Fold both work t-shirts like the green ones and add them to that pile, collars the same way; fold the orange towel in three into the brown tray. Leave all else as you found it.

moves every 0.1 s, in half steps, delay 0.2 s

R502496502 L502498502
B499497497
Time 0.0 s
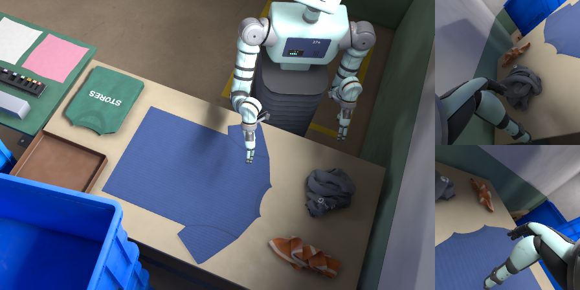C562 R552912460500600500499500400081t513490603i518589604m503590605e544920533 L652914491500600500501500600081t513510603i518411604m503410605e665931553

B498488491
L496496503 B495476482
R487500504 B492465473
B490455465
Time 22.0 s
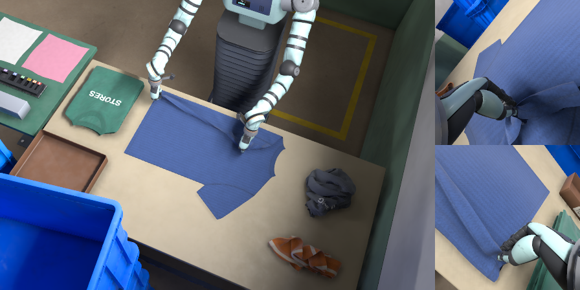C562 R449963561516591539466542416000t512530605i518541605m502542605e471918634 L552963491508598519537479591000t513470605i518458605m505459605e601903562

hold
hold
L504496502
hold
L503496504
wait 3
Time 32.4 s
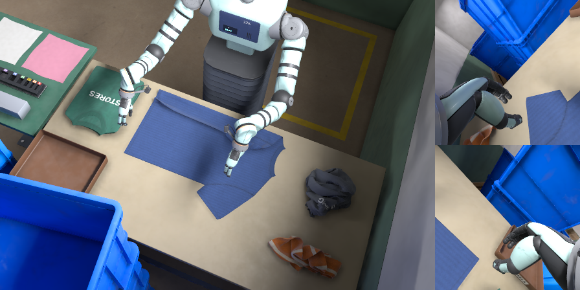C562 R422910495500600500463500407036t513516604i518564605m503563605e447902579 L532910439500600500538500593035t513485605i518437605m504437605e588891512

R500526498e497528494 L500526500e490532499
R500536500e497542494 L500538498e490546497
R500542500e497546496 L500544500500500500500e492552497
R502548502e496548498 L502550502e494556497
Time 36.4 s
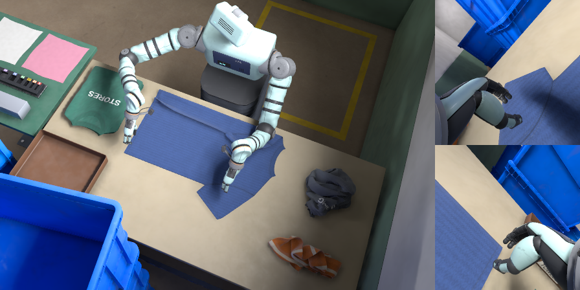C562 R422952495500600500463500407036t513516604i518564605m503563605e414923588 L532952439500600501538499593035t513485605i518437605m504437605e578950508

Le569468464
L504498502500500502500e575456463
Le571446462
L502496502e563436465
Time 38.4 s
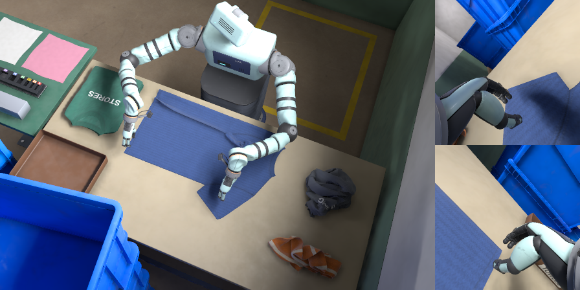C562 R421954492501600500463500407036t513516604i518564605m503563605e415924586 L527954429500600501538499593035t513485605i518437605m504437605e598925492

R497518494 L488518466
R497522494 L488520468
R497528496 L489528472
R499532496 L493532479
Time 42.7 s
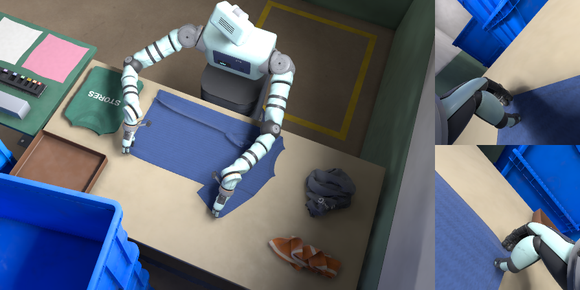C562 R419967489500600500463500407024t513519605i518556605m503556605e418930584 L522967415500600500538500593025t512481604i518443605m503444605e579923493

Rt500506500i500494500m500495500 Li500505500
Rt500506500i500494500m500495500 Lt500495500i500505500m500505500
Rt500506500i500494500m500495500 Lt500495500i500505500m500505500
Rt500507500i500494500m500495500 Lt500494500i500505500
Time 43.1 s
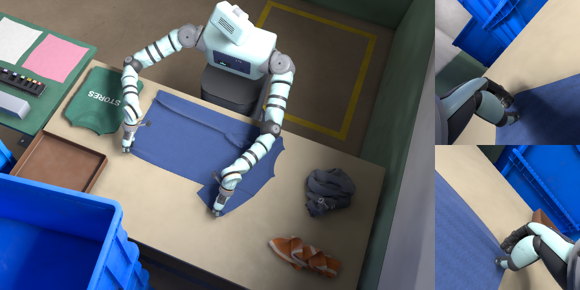C562 R418967489501600500463500407013t513523605i518549606m503549605e418930584 L522967415500600500538500593016t512478605i518450605m503450605e579923493

Rt500507499i500494499m500495500 Lt500494500i500505500m500505500
Rt500508499i500493498m500494499 Lt500494500i500505500m500505500
R502502500t500508499i500494498m500494499 Lt501493500i500505500m500505500
Rt500503500m500494500 Lt501493499i500505499m500505500
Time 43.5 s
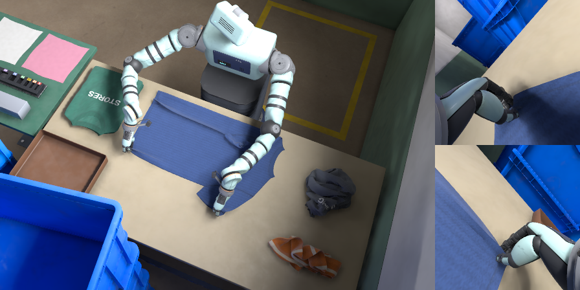C562 R418967489500600500463500407004t513527605i518543606m503545606e418930584 L522967415500600500538500593007t512474605i518455605m503455605e579923493

Rt501508498m500498499 Lt501492499i500505498m500505500
Rt502520492i498488495m501494496 Lt501491498m500502499
Rt503531486i497481491m501490494 Lt502480493i498510496m501505497
Rt504533484i497479489m501489494 Lt504470486i497517492m501508495
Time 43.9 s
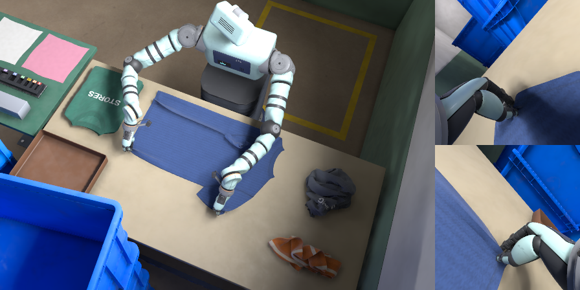C562 R418967489500600500463500407002t513528606i518542605m503542606e418930584 L522967415500600500538500593000t512472605i518459605m503460606e579923493

Lt505468484i498520490m501510494
R502504500 L504506500i499520489
Lt505467483
hold
hold
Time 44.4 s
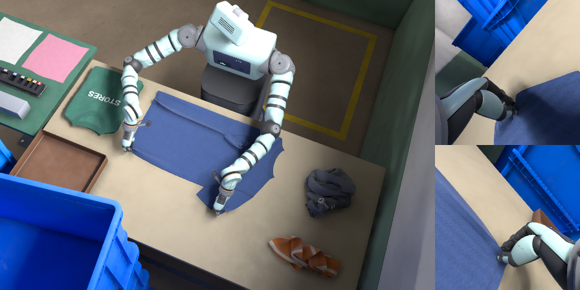C562 R419967489500600500463500407000t513529605i517540605m505542606e418930584 L522967415500600500538500593000t512470605i518459605m504460605e578923493

hold
hold
hold
hold
L502508502
hold
L502506502
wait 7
R502498502 L503492504
R503492504 L505476509
R505482509 L508456515
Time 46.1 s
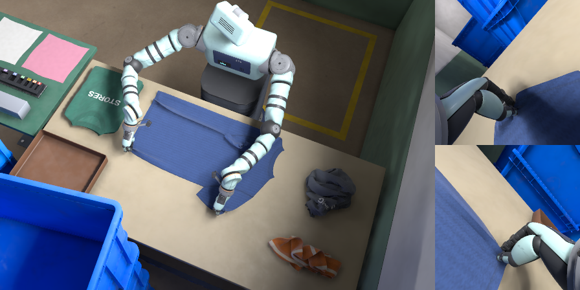C562 R419967489500600500463500407000t513529605i517541605m505542606e418930584 L522967415500600500538500593000t512470605i518459605m504460605e579923493

R506472513 L511440524
R508468515500500502500t504533484m499488493 L516430532
R508470517 L518430536
R508472517498500502500 L517432538
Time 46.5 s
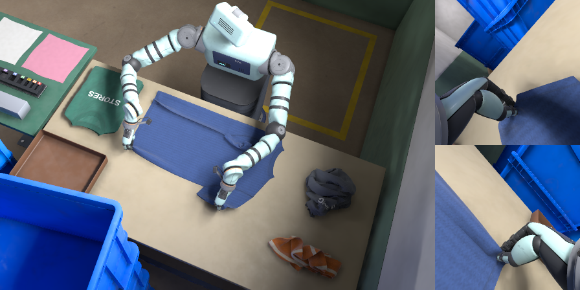C562 R419963490500600500463500407000t513529605i517540605m505542606e417929585 L523957418500600500538500593000t512470605i518459605m504460605e584922492

R508474519494500501500 L519434543
R509476521494500501500 L520438551
R509476523496500503500 L523442555
R511478524496500503500 L525450559
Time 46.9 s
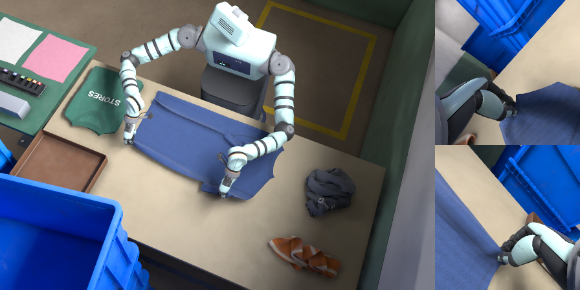C562 R421957494499600497463496407000t512528605i517540605m504542606e414926590 L527941428500600499538501593000t512470605i518459605m504460605e595920491

R511482526494500501500 L527458562
R511486524494500501500 L525464559e536482500
R511488522496500501500 L523470555
R508490519498500502500 L518480547
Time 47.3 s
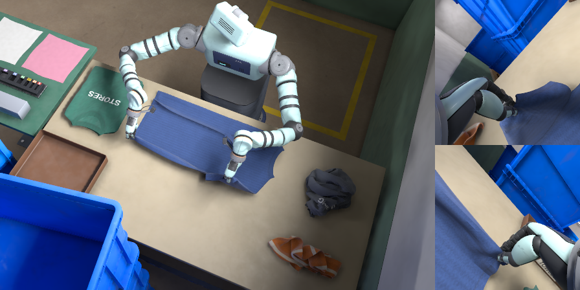C562 R423954499497600493463492408000t511529605i517540605m504542606e413924594 L532933440500600499538501593000t512470605i518459605m504460605e603918491

R506494515 L514488534
L508494519
hold
hold
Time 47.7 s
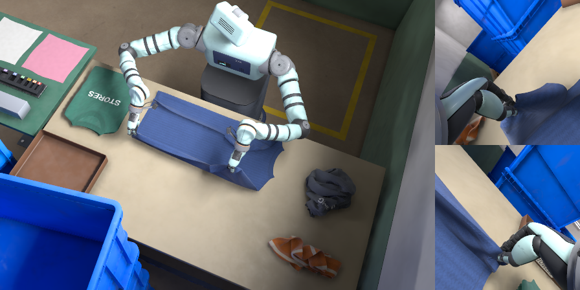C562 R424953502496600491463490408000t511529605i517540605m504542606e412923598 L536929449500600499538501593000t512470605i518459605m504460605e610915492

hold
hold
hold
R502496502498500500500
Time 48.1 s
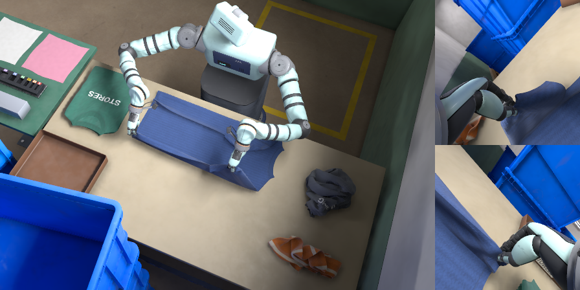C562 R424953502496600491463490408000t511529605i517540605m504542606e412923598 L536929449500600500538500593000t512470605i518459605m504460605e610915492

hold
hold
R502498502 L502498502
hold
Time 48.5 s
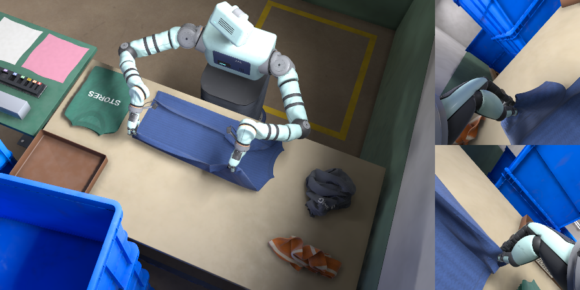C562 R424952502496599490463490408000t511529605i517540605m503542606e412923598 L536929449500600500538500593000t512470605i518459605m504460605e610915492

R500500502t506533484e506500497 L502500502e496500503
Re508496497 Le495496507
R502498502e510492497 L502498502e497492512
Re512492497 Le496492514
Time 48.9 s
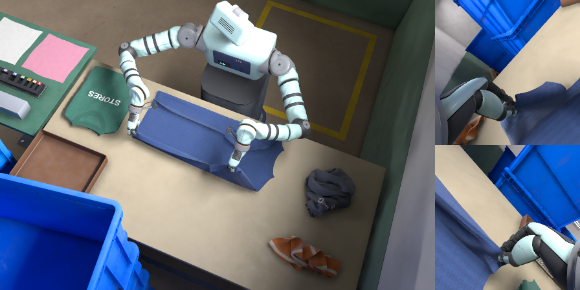C562 R424953502496599490463490408000t511529605i517540605m503542606e412923598 L536929449500600500538500593000t512470605i518459605m504460605e610914492

Re514490500 Le496488516
Re516488500 Le496486518
Re518486500 Le496482518
Re518484500 Le496480520
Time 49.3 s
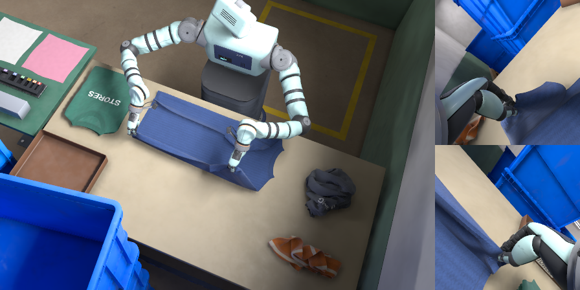C562 R424953502496599490463490408000t511529605i517540605m503542606e414920599 L536929449500600500538500593000t512470605i518459605m504460605e610912495

R502500502e520482500 Le496480520
Re520480498 Le496478520
Re520480498 Le496478520
Re520478498 Le494478519
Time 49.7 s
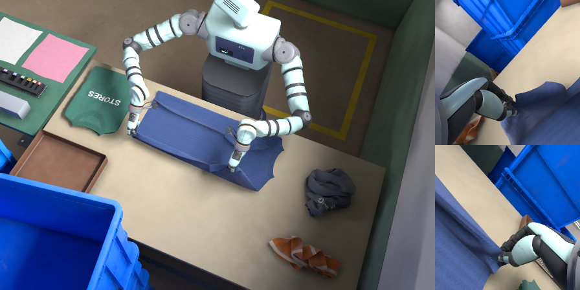C562 R424953502496599490463490408000t511529605i517540605m503542606e418916601 L536929449500600500538500593000t512470605i518459605m504460605e610907499

Re520476498 Le494474517
Re520476498 Le494474517
R502496502e521476496 L502498502e494474517
Re519478496 Le492474515
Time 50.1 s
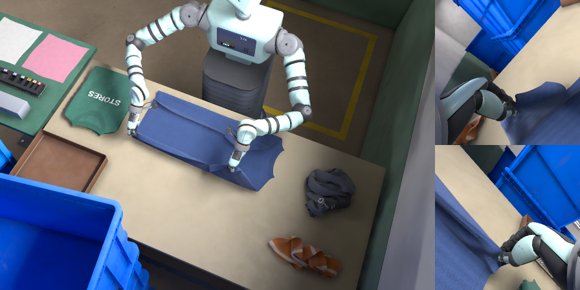C562 R424953502496599490463490408000t511529605i517540605m503542606e422911601 L536929449500600500538500593000t512470605i518459605m504460605e610901503

Re517480496 L502496502e492478513
Re515482496 Le493482511
Re513484496 Le493484509
R502494502e511488495 Le495486507
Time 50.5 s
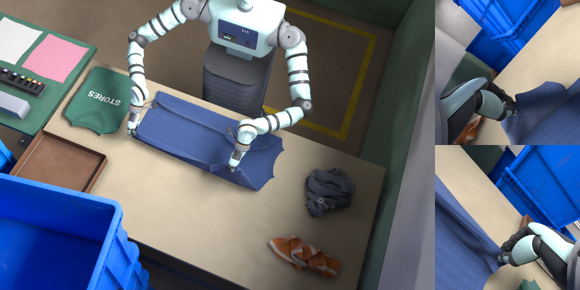C562 R424953502496599491463490408000t511529605i517540605m503542606e426905602 L536929449500600500538500593000t512470605i518459605m504460605e609896507

R502494502e507492495 L502494502
Re505494495
hold
hold
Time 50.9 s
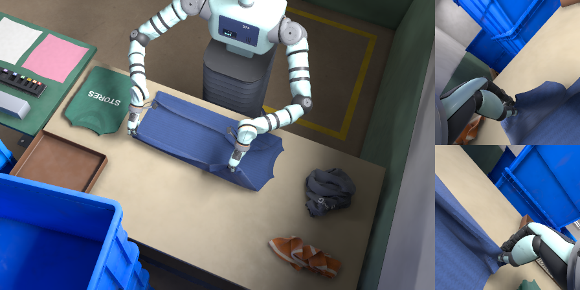C562 R424953502496599490463490408000t511529605i517540605m503542606e428902601 L536929449500600500538500593000t512470605i518459605m504460605e608893509

hold
hold
hold
hold
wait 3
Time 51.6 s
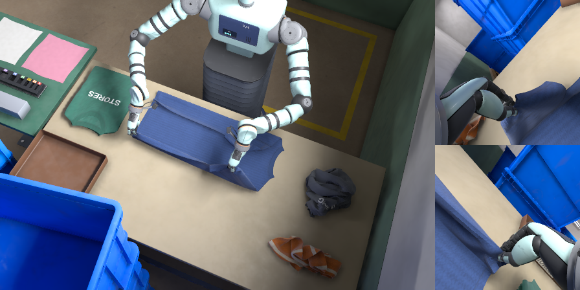C562 R424953502496599490463490408000t511529605i517540605m503542606e428902601 L536929449500600500538500593000t512470605i518459605m504460605e608892509

hold
R503494506 L506492513
R505492511498500502500 L511490526
R508490515 L516488536
R510490519496500501500 L519486545
R509492523496500501500 L524490553
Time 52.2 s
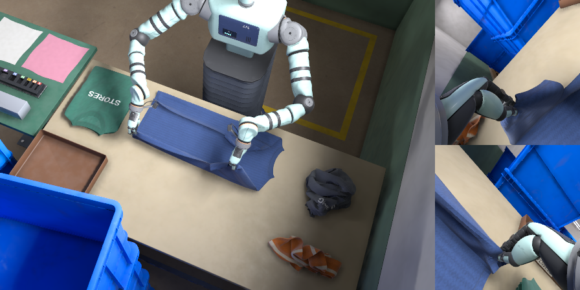C562 R425952503496599490463489408000t511529605i517540605m503542606e428902603 L537928452500600500538500593000t512470605i518459605m504460605e611893509

R511494526496500501500 L527492562
R511496526494502501500 L528496566
R511496526494500503500 L530502570
R511500526496500503500 L530512570
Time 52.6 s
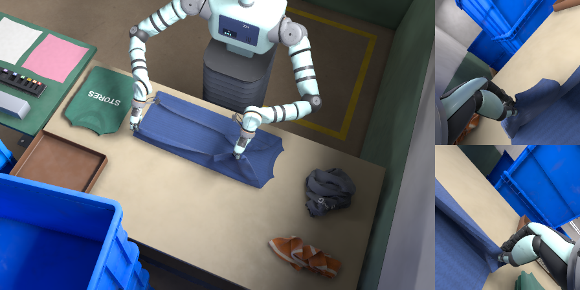C562 R426951508494599486463485408000t511529605i517540605m503542606e427903608 L542927464500600499538501593000t512470605i518459605m504460605e619894512

R511506526496500501500 L530522570
R511508526494500501500 L528530566
R511508524494500503500 L526534564
R509512523496500503500 L525540561500498500500
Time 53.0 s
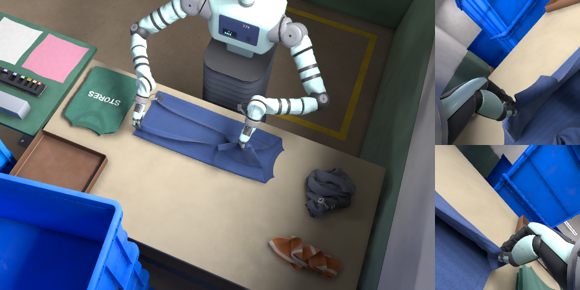C562 R429953513493598482463481409000t511529605i517540605m503542606e427905614 L548931480500600499538501593000t512470605i518459605m504460605e629897517

R509514525496500501500 L523546557
R511516524494500501500 L522550551
R510516519494500503500 L518554547
R506516513 L516558536
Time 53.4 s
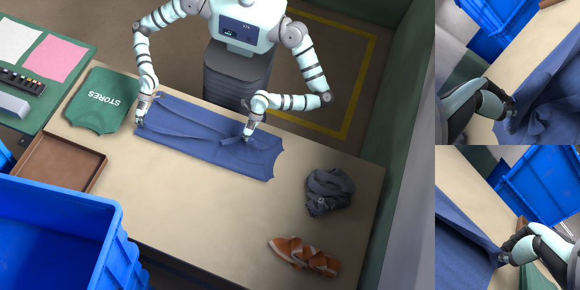C562 R431956518491597478463477410000t511529605i517540605m503542606e428908620 L553941492500600499537501593000t512470605i518459605m504460605e635902524

R503516508 L513558528
R503516506 L507552521
R501512504 L506544515
R500508502 L505536509e503506508
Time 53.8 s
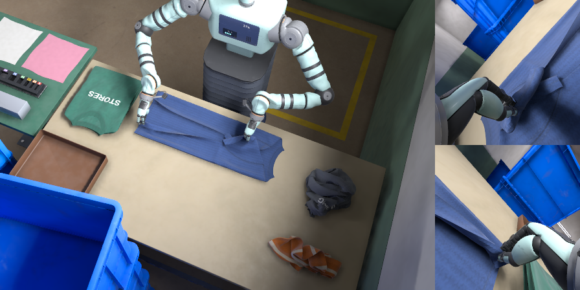C562 R432960521490597476464474411000t511529605i517540605m503542606e430911624 L556954500500600500537500593000t512470605i518459605m504460605e639908532

R502506502 L503526506
L501512504
L502502502
hold
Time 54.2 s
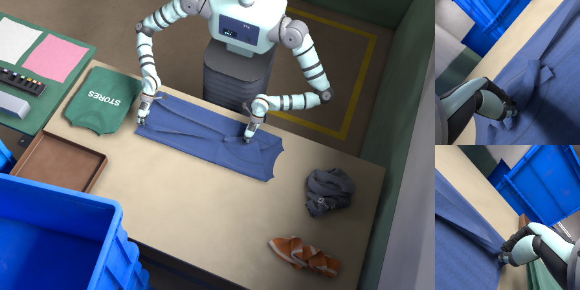C562 R432963521490597476464474411000t511529605i517540605m503542606e431912624 L557961501500600500537500593000t512470605i518459605m504460605e640911534

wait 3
L500496500
L498498498
hold
hold
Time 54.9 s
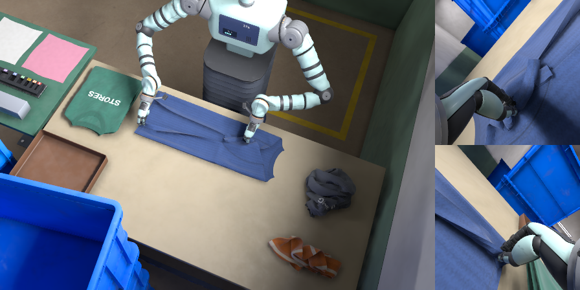C562 R432963521490597476464474411000t511529605i517540605m503542606e431912624 L557962501500600500537500593000t512470605i518459605m504460605e639911535

L502496502
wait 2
Rt505529487i498485492m501491495 Lt504471487i498516492m500507496
Rt503512495i500500499m500504498 Lt502489495i500499499m499494499
Rt502492499i500519501m499518500 Lt501509499i500482501m499480500
Rt502483500i500524501m499519500 Lt501518500i500479501m500476501
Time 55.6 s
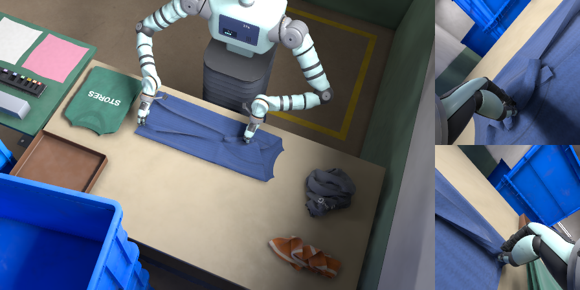C562 R432963521490597476464474411000t511529605i518540605m505543606e431912624 L557962501500600500537500593000t512470605i518459605m504460605e639911535

Rt502480500i499523499m499516499 Lt501522500i499480499m500480500
Rt500487500i500513499m500510499 Lt500514500i500487499m500490500
Rt500495500i500505500 Lt500505500i500494499
Ri500501500
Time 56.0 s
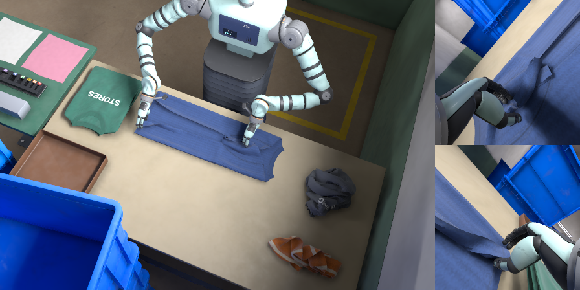C562 R432963521490597476464474411038t513513604i517565605m504563605e431912624 L557962501500600500537500593038t513487604i517437605m503435605e639911535

Rt500501500 Lt500499500
Rt500501500i500499500
hold
hold
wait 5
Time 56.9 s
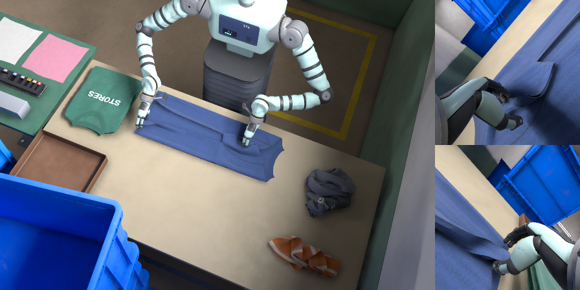C562 R432963521490597476464474411040t513513605i518565605m504566605e431912624 L557962501500600500537500593040t513487604i518434605m503435605e639911535

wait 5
R502484502e488486497 L502486502500502500500
R502470502502498498500e480476496 L501474504500504500500
R501458504504494497500 L501462504500504500500
R503450506506494497500 L501452506500506500500
R505444507508494497500 L499450506500508500500
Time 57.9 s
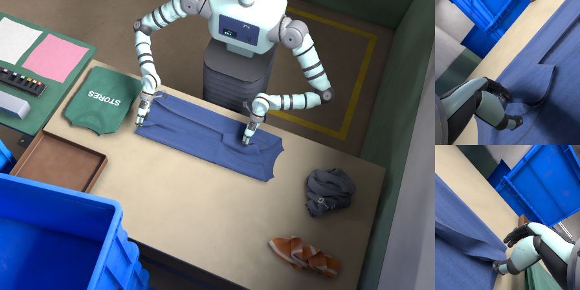C562 R432959521491597477464476410040t513513605i518565605m504566605e429910624 L557958501500600500539500592040t513487604i518434605m503434605e640910534

R507446509508492497500 L500452504502508500500
R511460509506486499500 L498462504502514500500
R515474512506480499500 L492474503500520500500
R520480515506474499500 L484480502500524500500
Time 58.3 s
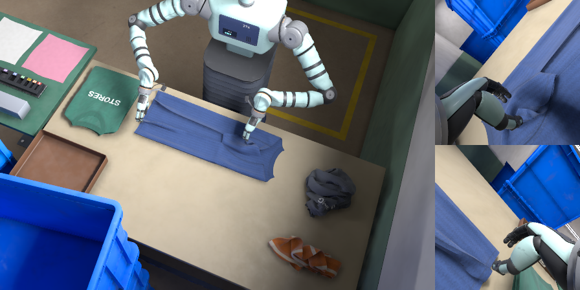C562 R434947523494598483471482406040t513513605i518565605m504566605e423899624 L556947502500600500546500589040t513487604i518434605m503434605e642904530

R526484515506472501500 L478484501500526500500
R533484514504474500500 L470486500500528502500
R538486515504474500500 L464486500500528502500
R544486516506472501500 L456486499500526500500
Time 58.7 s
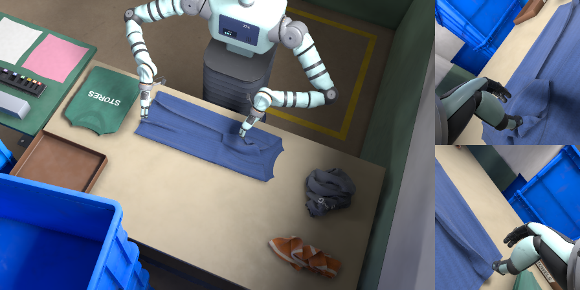C562 R438944526497599486488486402040t513513605i518565605m504566605e420894625 L552945502500600500560500580040t513487604i518434605m503434605e641901528

R548488516506472501500 L448488500500526500500
R554488517506474501500 L440488497500528500500
R560490517506474501500 L432490496500528500500
R566490518504472499500 L426490495500526502500
